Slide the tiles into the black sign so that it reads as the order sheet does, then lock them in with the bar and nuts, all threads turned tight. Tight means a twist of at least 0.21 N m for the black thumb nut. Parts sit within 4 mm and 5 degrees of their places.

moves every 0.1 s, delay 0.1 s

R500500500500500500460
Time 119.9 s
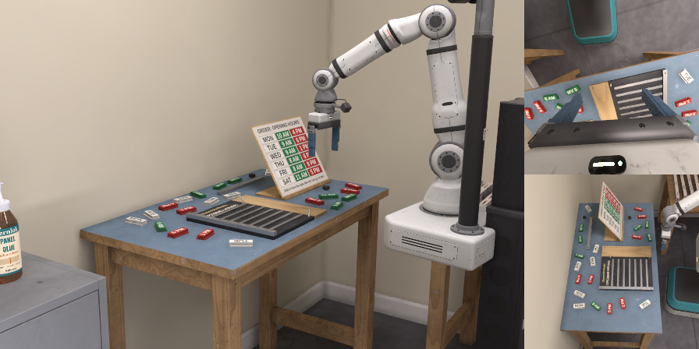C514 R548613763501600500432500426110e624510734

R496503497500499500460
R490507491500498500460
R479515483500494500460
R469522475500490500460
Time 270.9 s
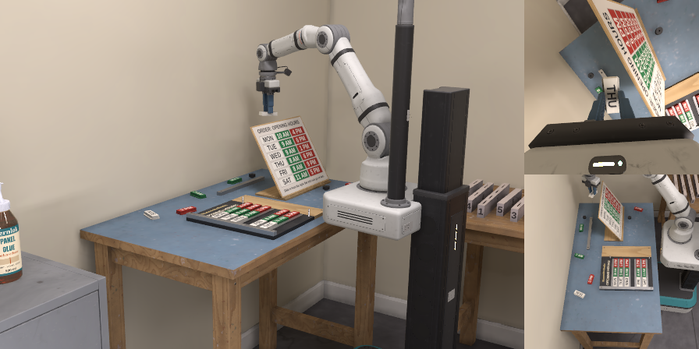C514 R507597893502600500533499406023e561522821

R519496437498541500500
R521513440498540500500
R522525444498539499500
R521532447498538499500
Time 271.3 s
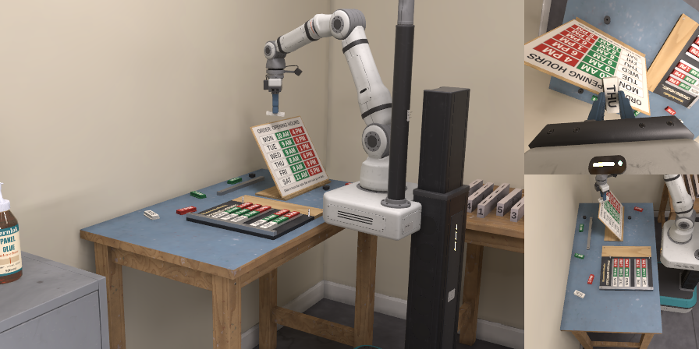C514 R515600869502600497478498402023e571511804

R519536448498538499500
R518538447498540499500
R515540445498541499500
R512540444498541499500
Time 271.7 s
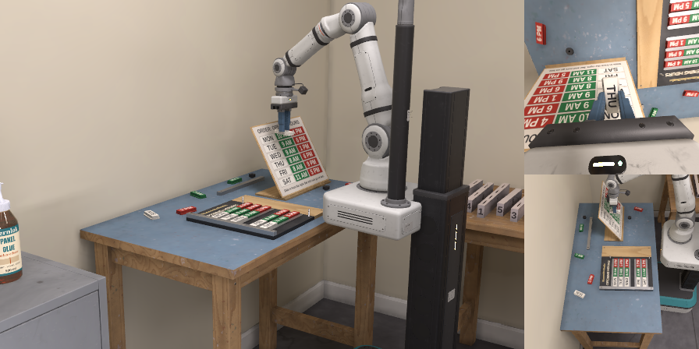C514 R522615848501600495430497428023e577507795

R508541444499541499500
R504542445499541499500
R500542445498541499500
R496543445498541499500
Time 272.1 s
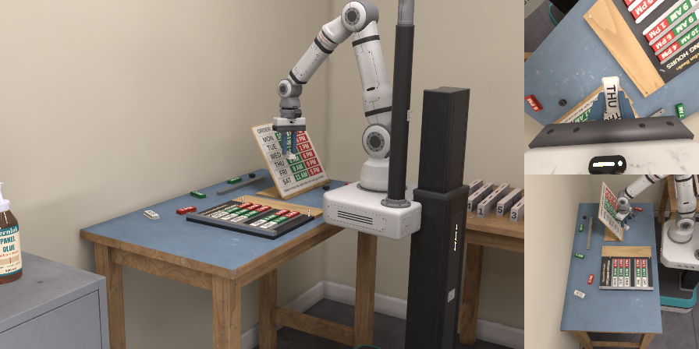C514 R524630828500600494405498470023e577506791

R493545447498541499500
R492547449498541500500
R493548456498539500500
R495546466498535500500
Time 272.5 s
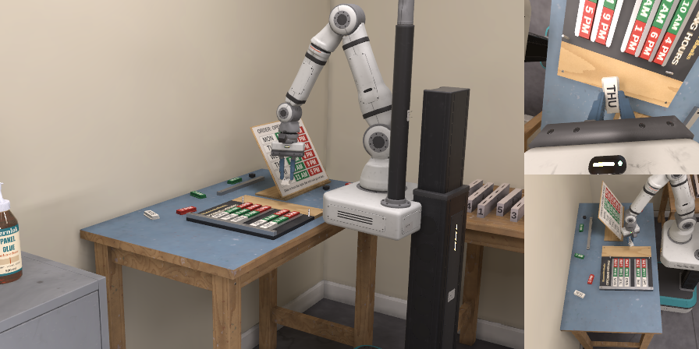C514 R521648807497600493404499527023e566509790

R496540478498526500500
R498530488499516500500
R499519496500507500500
hold
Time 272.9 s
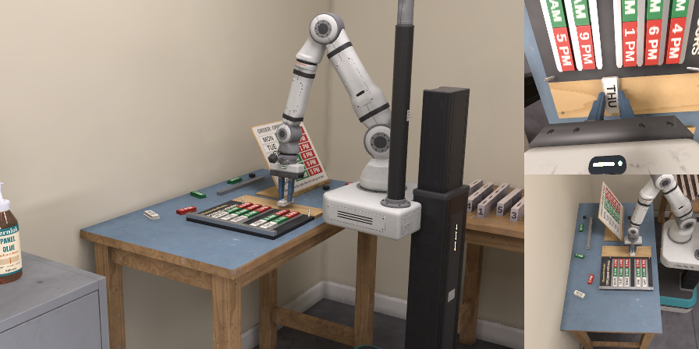C514 R520664799496600493417500556023e549517793

hold
hold
R500500500
hold
R500503499
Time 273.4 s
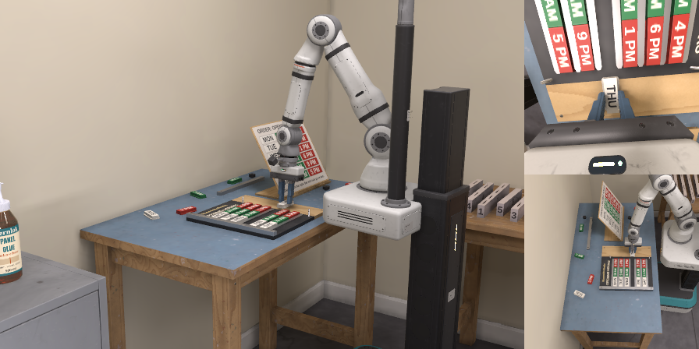C514 R520664799496600493417500556023e549517793

R500505499
R499506497
R497505496
R496503494
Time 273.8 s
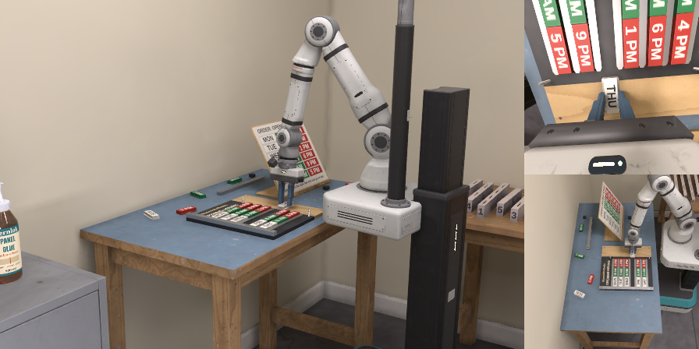C514 R520666798496600493417500556023e547519793

R495503493
R494502491
R493502489
R491502486
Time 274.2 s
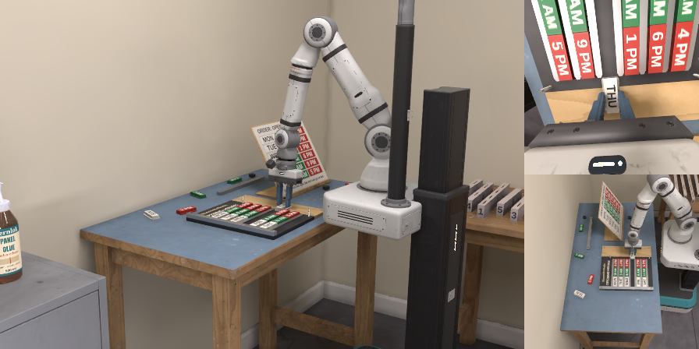C514 R518666796496600493417500556023e545519792

R489502483
R488501481499500500500
R487501480
R487501480
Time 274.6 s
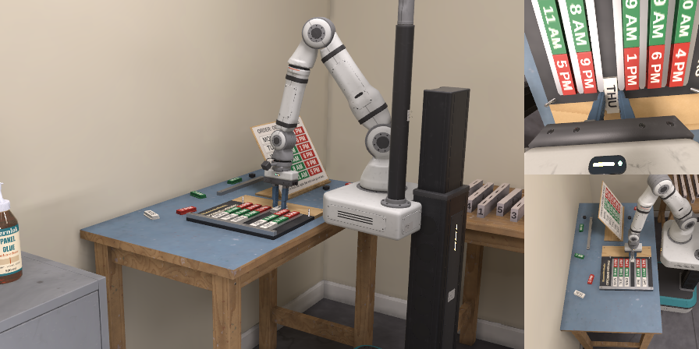C514 R514666790496600493417500556023e543519787

R488500481
R489500484
R492500487
R495500492
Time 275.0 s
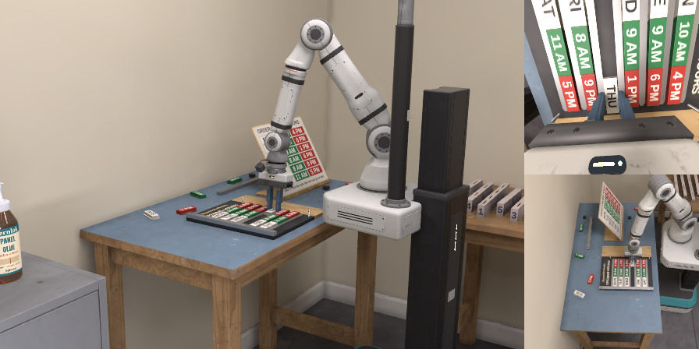C514 R508666782496600493417501556023e541520782

hold
hold
R500500499
hold
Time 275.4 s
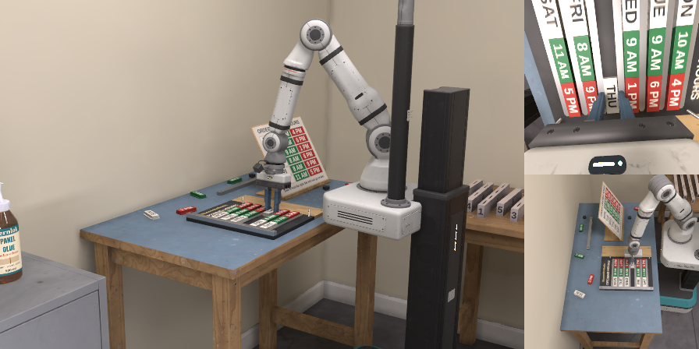C514 R508666781496600492417501556023e541520781

R500501499500500500510
R500501500500500500506
hold
R500500500
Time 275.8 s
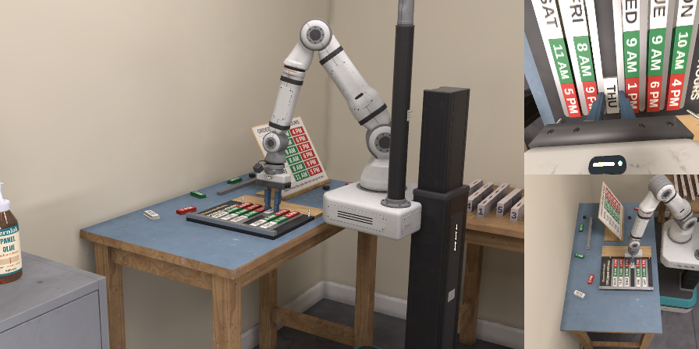C514 R508667781496600493417500556029e541521781

R500495501
R498488504
R493486516500497500500
R486490534501491500500
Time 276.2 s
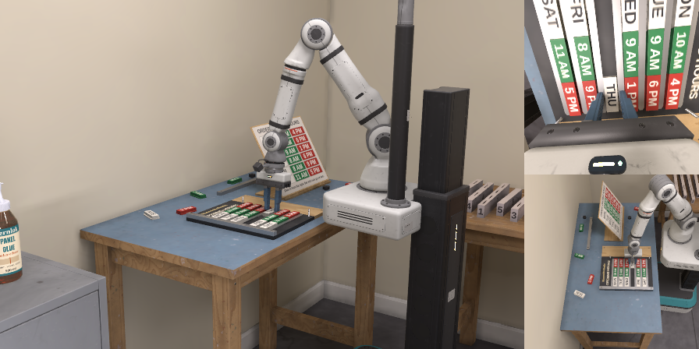C514 R507665781496600493417501556029e542519782

R479494550503485501500
R475495558504480501500
R473495560504477501500
R470496560504476501500
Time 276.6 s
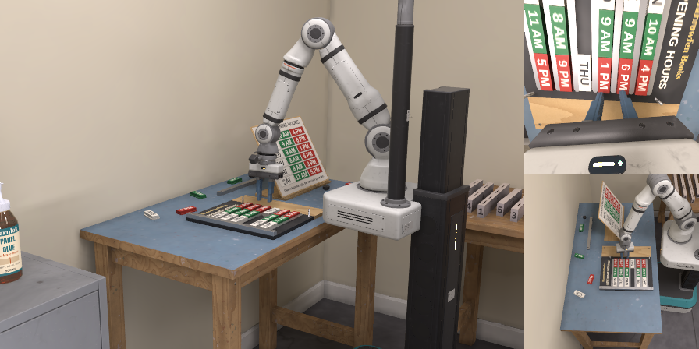C514 R499661802496600495407498536029e543521793

R466497559504476501500
R463497557504476501500
R461497554504476501500
R461498551504477502500
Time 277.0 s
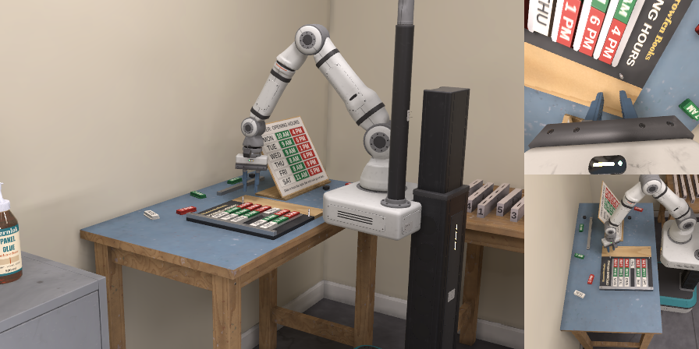C514 R486660825496600498400496503029e538528804

R462499550504478502500
R464499552504478501500
R470499556504477501500
R478499561504476501500
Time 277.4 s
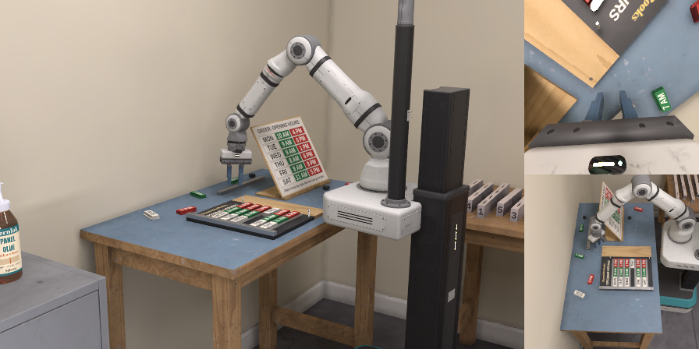C514 R472659844495600501403495475029e533535811

R488500563504477501500
R497500564504477501500
R504501564504477501500
R509500564504477501500
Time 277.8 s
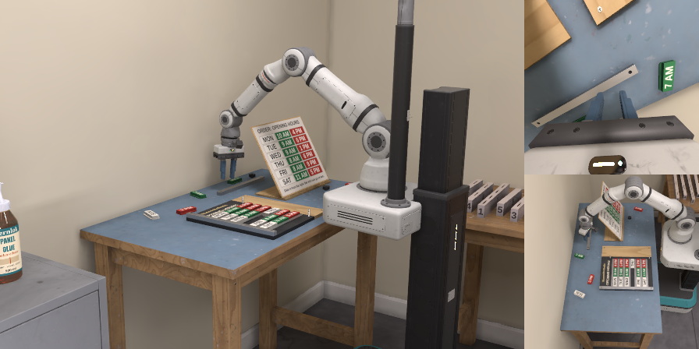C514 R467659872493600504419496442029e532548826

R511502559504479501500
R510503552504481501500
R508505540503485501500
R506506528503490500500
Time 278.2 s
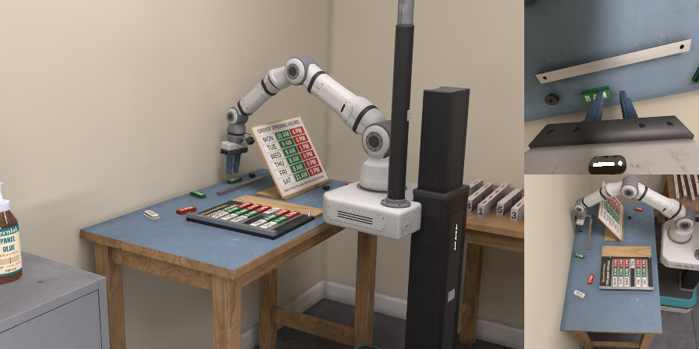C514 R471660893491599505436498423029e534554835

R503505516502495500500
R501503506501498500500
hold
hold
